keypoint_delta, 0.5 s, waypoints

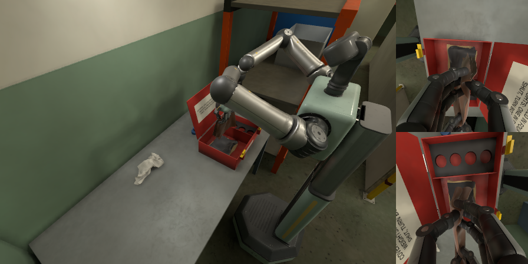R 219 710 965, -3 100 -2, 82 1 -57, 2, tips 0 -13 143, 23 -6 143, 0 6 147, -23 -3 145. L 139 708 857, 1 100 3, -81 -1 59, 1, tips 0 15 144, 23 3 143, 0 -5 147, -23 3 145. Base. Camera 1016, -1 69 73, 100 1 0

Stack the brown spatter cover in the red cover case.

R449585528485496512477500517t500510495i500500500m500490495r500494497 L449585530486498511479501516t500487494i500501499m500511495r500505497 B500500500
